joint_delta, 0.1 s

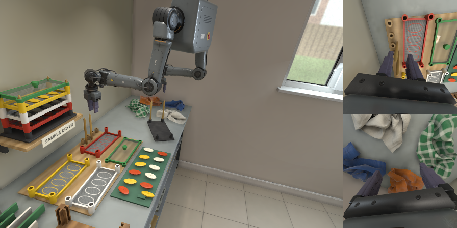R joints -13 2 -7 104 41 -91 1, 340 -260 983, 0 0 -100, 57 82 0, 94. L joints 0 5 14 95 40 -98 35, 389 414 1017, 0 0 -100, -100 0 0, 34. Torso joints 713. Base. Camera -495 1159 1546, 39 -81 -43, -87 -48 11

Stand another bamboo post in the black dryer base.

L523502526469489510483500 B500500500
